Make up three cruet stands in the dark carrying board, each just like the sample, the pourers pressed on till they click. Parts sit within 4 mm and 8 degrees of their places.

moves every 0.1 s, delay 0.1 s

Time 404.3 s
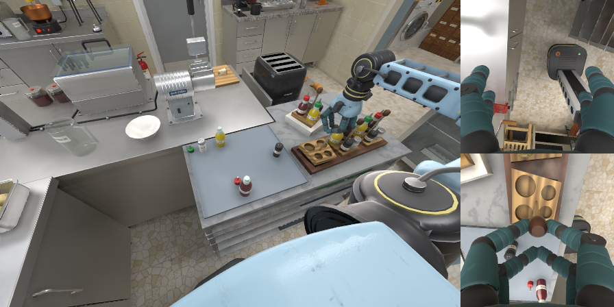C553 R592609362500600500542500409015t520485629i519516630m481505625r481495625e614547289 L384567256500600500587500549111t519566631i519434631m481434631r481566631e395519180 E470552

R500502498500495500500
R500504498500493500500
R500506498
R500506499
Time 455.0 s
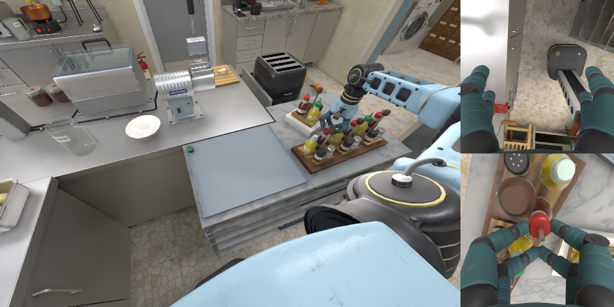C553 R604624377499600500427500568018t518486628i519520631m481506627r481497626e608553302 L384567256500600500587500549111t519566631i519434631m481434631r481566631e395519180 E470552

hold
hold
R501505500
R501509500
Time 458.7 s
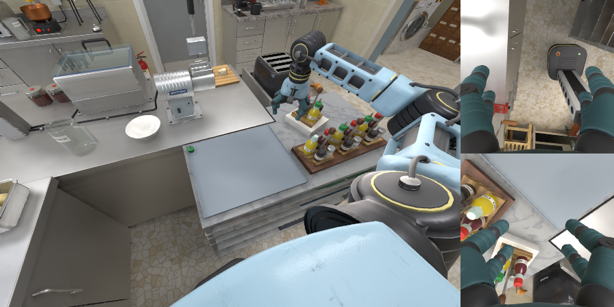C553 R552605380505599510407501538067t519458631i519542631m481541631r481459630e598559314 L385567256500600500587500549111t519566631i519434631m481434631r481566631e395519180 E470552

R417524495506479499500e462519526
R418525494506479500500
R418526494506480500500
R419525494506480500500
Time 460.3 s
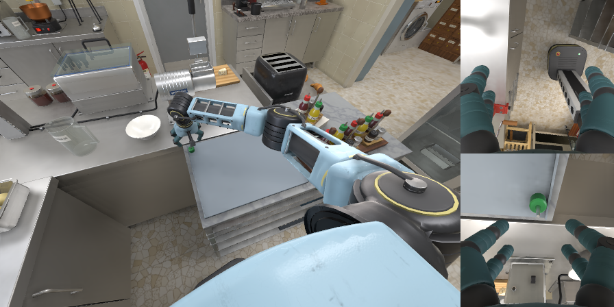C553 R457636377486594530409500458067t519458631i519542631m481541631r481459630e535578329 L385567256500600500587500549111t519566631i519434631m481434631r481566631e396519180 E470552

hold
hold
hold
hold
hold
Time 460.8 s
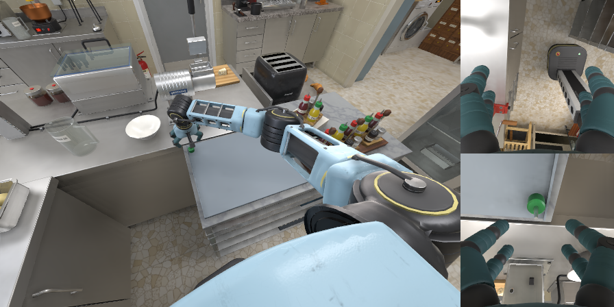C553 R456638377486594531409500458067t519458631i519542631m481541631r481459630e534579329 L385567256500600500587500549111t519566631i519434631m481434631r481566631e396519180 E470552

hold
R503500500
hold
hold
hold
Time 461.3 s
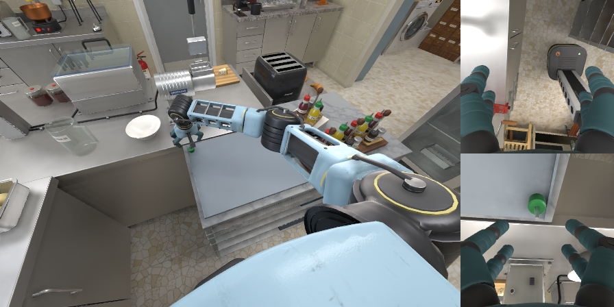C553 R456638377486594531409500458067t519458631i519542631m481541631r481459630e534579329 L385567256500600500587500549111t519566631i519434631m481434631r481566631e396519180 E470552

hold
R502513500t500512500i500488500m500488500r500512500
R502525500
R502531499t500512500i500488500m500488500r500512500
R502525499t500512500i500488500m500488500r500512500
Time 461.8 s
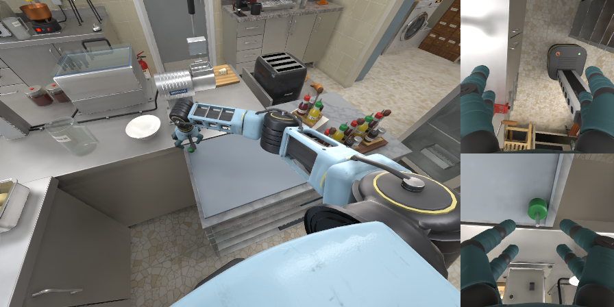C553 R456644377486594531409500458046t519470631i519532631m481531631r481469631e533581327 L385567256500600500587500549111t519566631i519434631m481434631r481566631e396519180 E470552

R502515499t500512500i500488500m500488500r500511500
R501507499t500512500i500488500m500488500r500511500
Rt500502500i500494500m500495500r500505500
Rt500504499i500494499m500494499r500506499
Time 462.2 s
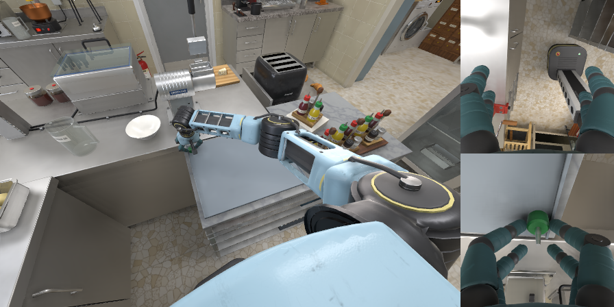C553 R456648377486594531409500458024t519481631i519521631m481520631r481480631e532582327 L385567256500600500587500549111t519566631i519434631m481434631r481566631e396519180 E470552

Rt500508497i500487496m500489496r500511496
R502498500t500513495i500481493m500482493r500517493
R502490500
R506480500500499500500t500513496i500480492m500489496r500511496
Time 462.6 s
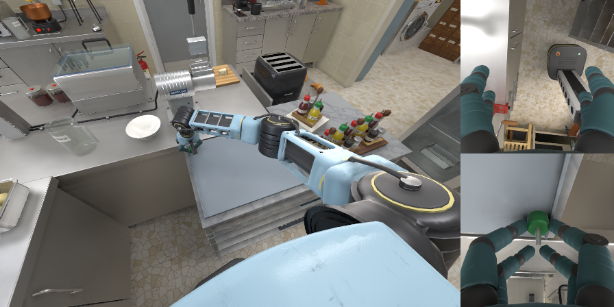C553 R456647377486594531409500458021t519483630i519520631m481506626r481493626e533582327 L385567256500600500587500549111t519566631i519434631m481434631r481566631e396519180 E470552

R521470499500497500500m500494498r500506498
R539464497500494500500i500479492
R560467496500490500500e569486513
R573472496500487500500
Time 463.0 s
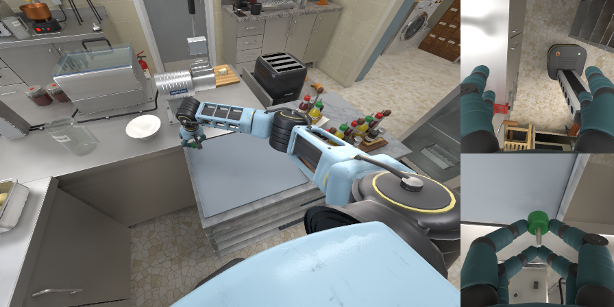C553 R463638377484594531411500454020t519483630i519520631m481506627r481494627e540580329 L385567256500600500587500549111t519566631i519434631m481434631r481566631e396519180 E470552

R581478496499486500500
R584481495499485500500
R584482495499485499500
R584482495499485499500
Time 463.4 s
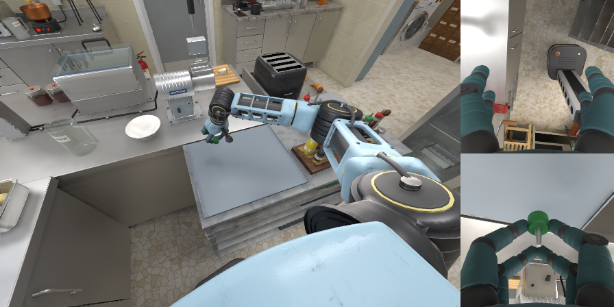C553 R488631375479594528419500441020t519483631i519520631m481506627r481494627e566575330 L385567256500600500587500549111t519566631i519434631m481434631r481566631e395519180 E470552

R583482494499485499500
R583482495499485500500
R583482494499485500500
R584482495500485500500
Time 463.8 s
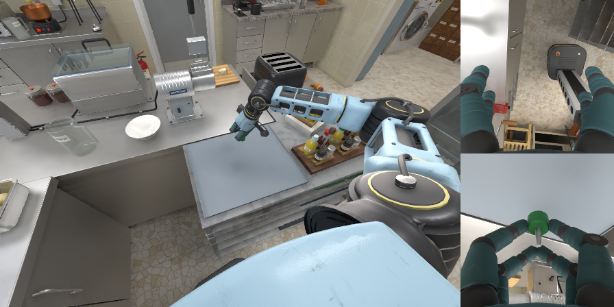C553 R518625373475594524432500427020t519483631i519520631m481506627r481494627e595565317 L385567256500600500587500549111t519566631i519434631m481434631r481566631e395519180 E470552

R584482495500485500500
R583482496500485500500
R583482495499485500500
R583481496500485499500
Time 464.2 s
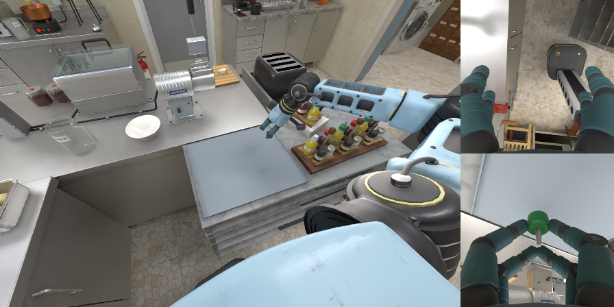C553 R541620372471594520443500418020t519483631i519520631m481506627r481494627e605556306 L384567256500600500587500549111t519566631i519434631m481434631r481566631e395519180 E470552

R583481495500485499500e518478464
R581483495500485499500
R575489495500487500500
R565496496500489500500
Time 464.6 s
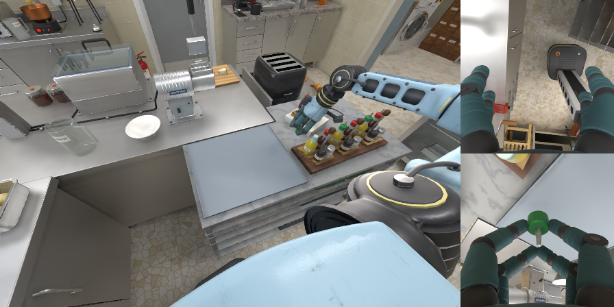C553 R568614371469594515458500409020t519483631i519520631m481506627r481494627e612547294 L384567256500600500587500549111t519566631i519434631m481434631r481566631e395519180 E470552

R546505497500492500500
R528511498
R513510498t500510496i500482493m500497498r500503498
Rt500506498i500488496m500503501r500498501
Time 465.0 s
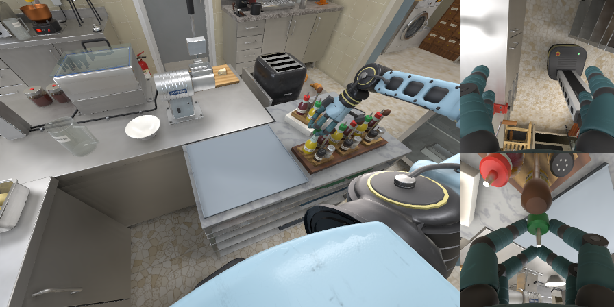C553 R583616370467594512466500406021t519483631i519520631m481506627r481493627e613546290 L384567256500600500587500549111t519566631i519434631m481434631r481566631e395519180 E470552

Rt500505499i500490497m500504502r500496502
Rm500504501
hold
R500500499
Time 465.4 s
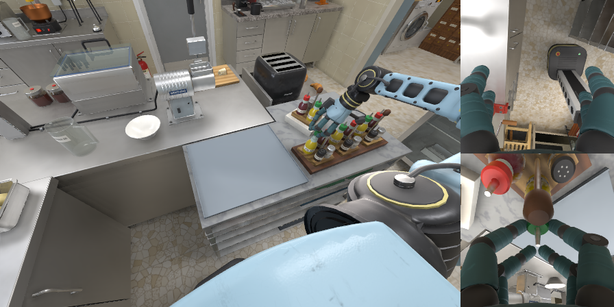C553 R583617370468594512466500406022t519482631i519520631m481509628r481490628e613546290 L384567256500600500587500549111t519566631i519434631m481434631r481566631e395519180 E470552

R500501499
R499503499
R499504498
R499505498
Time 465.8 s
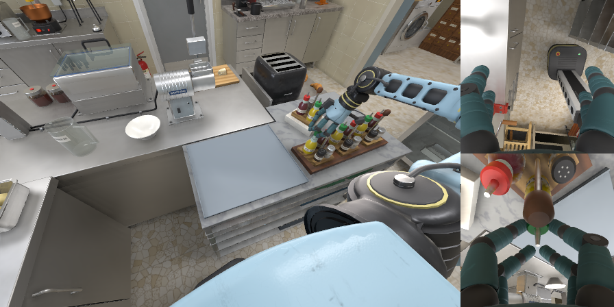C553 R583617370468594512466500406022t519482631i519520631m481510628r481490628e613546290 L384567256500600500587500549111t519566631i519434631m481434631r481566631e395519180 E470552

R500506498
R500507499
R500507499
R500506499
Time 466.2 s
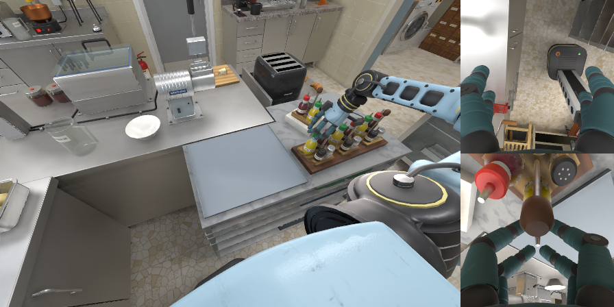C553 R583620369468594512466500406022t519482631i519520631m481510628r481490628e613546291 L384567256500600500587500549111t519566631i519434631m481434631r481566631e395519180 E470552

hold
hold
R500500499
hold
hold
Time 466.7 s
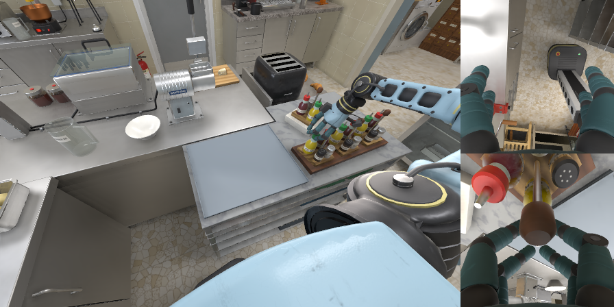C553 R583621370468594512466500406022t519482631i519520631m481510628r481490628e613547291 L384567256500600500587500549111t519566631i519434631m481434631r481566631e395519180 E470552

hold
hold
R499499498
hold
R498499498
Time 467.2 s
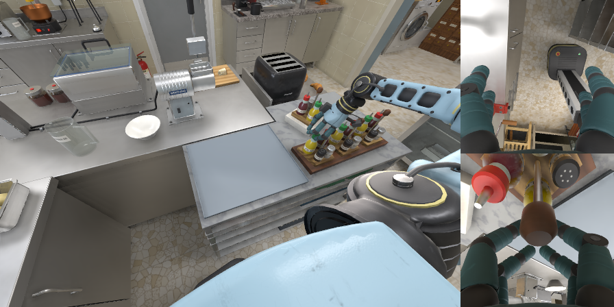C553 R583621370468594512466500406022t519482631i519520631m481510628r481490628e613547291 L384567256500600500587500549111t519566631i519434631m481434631r481566631e395519180 E470552

R499499498
hold
hold
R500495499
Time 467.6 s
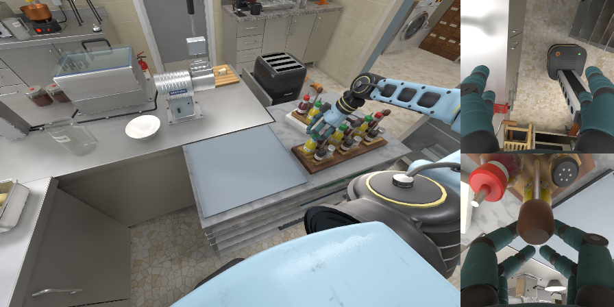C553 R582621369468594512466500406022t519482631i519520631m481510628r481490628e613546291 L384567256500600500587500549111t519566631i519434631m481434631r481566631e395519180 E470552

R500491499
R500488499
R500488499
R500491498
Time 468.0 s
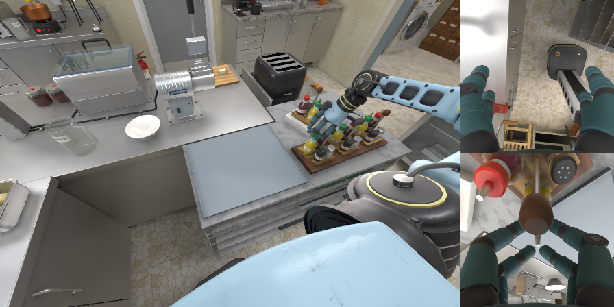C553 R582618369468594512466500406022t519482631i519520631m481510628r481490628e613546290 L384567256500600500587500549111t519566631i519434631m481434631r481566631e395519180 E470552

hold
hold
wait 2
R500500500
R500501500
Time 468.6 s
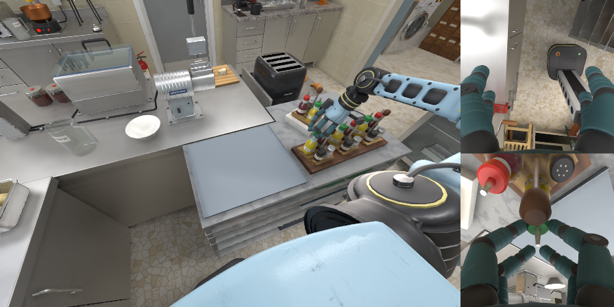C553 R582617369468594512466500406022t519482631i519520631m481510628r481490628e613546290 L384567256500600500587500549111t519566631i519434631m481434631r481566631e395519180 E470552

R501502500
R501504500
R501506499
R500507499
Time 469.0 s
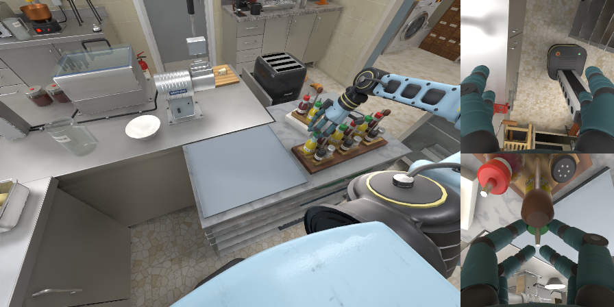C553 R583618370468594512466500406022t519482631i519520631m481510628r481490628e613546290 L384567256500600500587500549111t519566631i519434631m481434631r481566631e395519180 E470552

R500507498
R500506499
R500504499
hold
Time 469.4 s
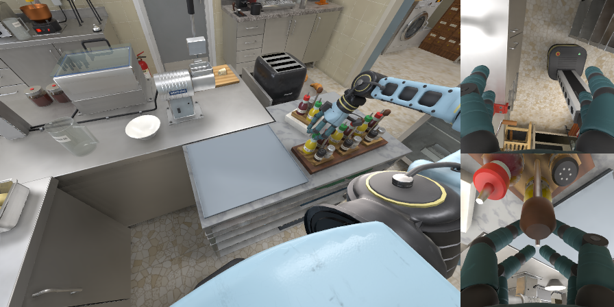C553 R583621370468594512466500406022t519482631i519520631m481510628r481490628e613546291 L384567256500600500587500549111t519566631i519434631m481434631r481566631e395519180 E470552

hold
hold
R500500498
R500501498t500512496i500482494m500492497r500508497
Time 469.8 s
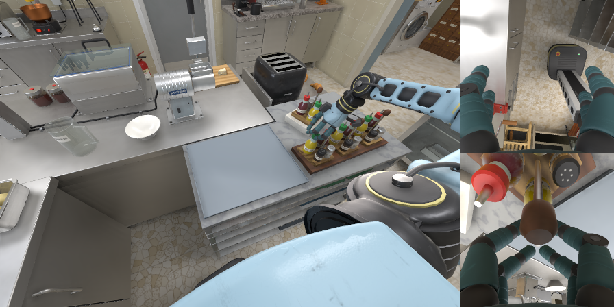C553 R583621370468594512466500406022t519482631i519520631m481510628r481490628e613546291 L384567256500600500587500549111t519566631i519434631m481434631r481566631e395519180 E470552

R500502499t500519491i500472486m500482490r500518490
R500503499t500523489i500466482m500477487r500522486
R500507500t500524489i500465481m500480488r500520488
R500511499t500522490
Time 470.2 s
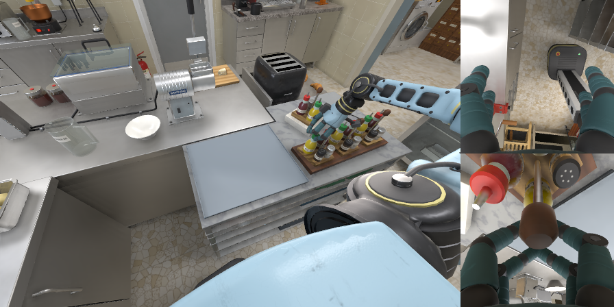C553 R583622370468594512466500406019t519484630i519519631m481505626r481495626e613547291 L384567256500600500587500549111t519566631i519434631m481434631r481566631e395519180 E470552

R500514500t500524488i500462478m500478486r500522486
R501517500t500529485i500457472m500473481r500527480
R501516501t500532481i500453465m500468475r500532474
R501512501t500536477i500449458m500465468r500535468
